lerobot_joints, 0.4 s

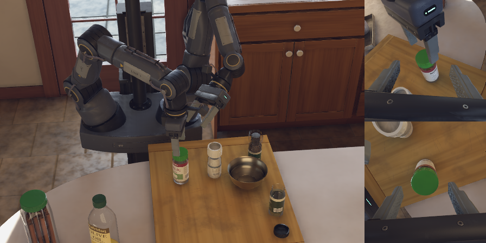R joints -44 49 1 63 -14 82 154, 451 128 171, 0 4 -100, 96 -27 -1, 71. L joints 30 -15 11 129 55 48 56, 387 187 211, 60 -62 -52, -80 -53 -29, 79. Torso joints 520. Camera 1830 71 1303, -80 4 -60, 7 100 -2
{"right_j1.pos": -43.7, "right_j2.pos": 48.6, "right_j3.pos": 1.4, "right_j4.pos": 62.7, "right_j5.pos": -14.1, "right_j6.pos": 81.6, "right_j7.pos": 153.8, "right_grip.pos": 65, "left_j1.pos": 30.1, "left_j2.pos": -14.5, "left_j3.pos": 11.2, "left_j4.pos": 128.7, "left_j5.pos": 54.9, "left_j6.pos": 48.1, "left_j7.pos": 56.2, "left_grip.pos": 72, "t1.pos": 519.8}

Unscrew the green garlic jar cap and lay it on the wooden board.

{"right_j1.pos": -44.0, "right_j2.pos": 51.3, "right_j3.pos": 0.5, "right_j4.pos": 64.6, "right_j5.pos": -14.7, "right_j6.pos": 78.6, "right_j7.pos": 154.7, "right_grip.pos": 65, "left_j1.pos": 30.1, "left_j2.pos": -14.5, "left_j3.pos": 11.2, "left_j4.pos": 128.8, "left_j5.pos": 54.9, "left_j6.pos": 48.1, "left_j7.pos": 56.2, "left_grip.pos": 72, "t1.pos": 519.9}
